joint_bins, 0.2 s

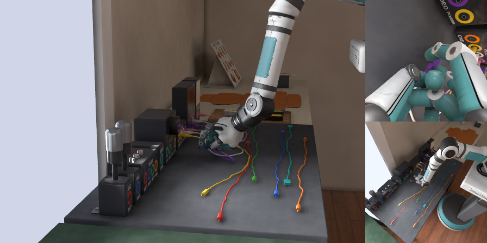R joints -36 67 98 76 -44 53, 621 197 32, 67 -34 -66, -25 -94 24, 28, tips 0 23 114, 16 -10 144, 8 18 146, 19 -13 94, 24 8 72. Torso joints 813. Base. Camera 360 1984 519, 19 -96 -21, -98 -19 0

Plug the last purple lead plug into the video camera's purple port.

135 124 143 80 128 149 42 128 128 128 128 128 128 128 128 128 128 128 128 128 128 128 128 128 128 128
